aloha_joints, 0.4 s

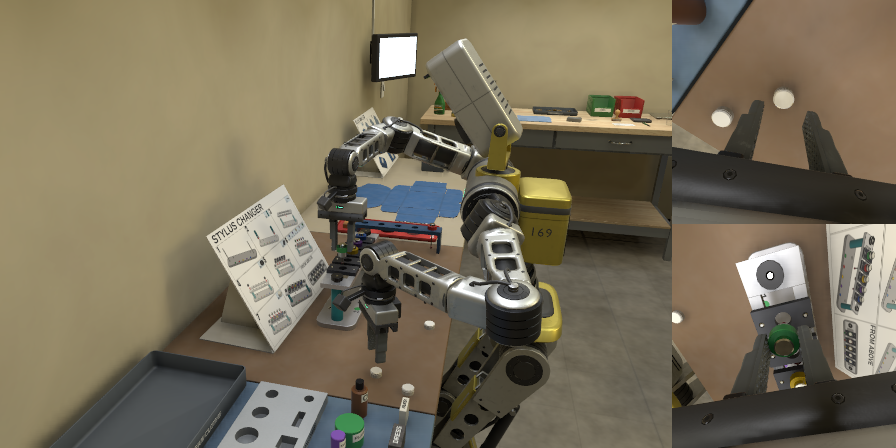R joints 111 -10 -98 73 113 -86 -9, 387 129 187, 0 0 -100, 100 -1 0, 29. L joints 117 104 -123 138 -99 90 66, 249 363 61, 0 0 -100, 51 -86 0, 40. Torso joints 403. Base. Camera 63 1332 707, 26 -90 -35, -96 -27 0
[2.041, 1.822, -2.144, 2.411, -1.733, 1.579, 1.151, 0.36, 1.936, -0.173, -1.703, 1.268, 1.976, -1.502, -0.154, 0.26, 0.403, 0.000, 0.000, 0.000]

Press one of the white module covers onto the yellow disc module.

[1.960, 1.801, -2.185, 2.392, -1.803, 1.477, 1.159, 0.36, 1.918, -0.172, -1.716, 1.286, 1.961, -1.482, -0.143, 0.17, 0.403, 0.000, 0.000, 0.000]
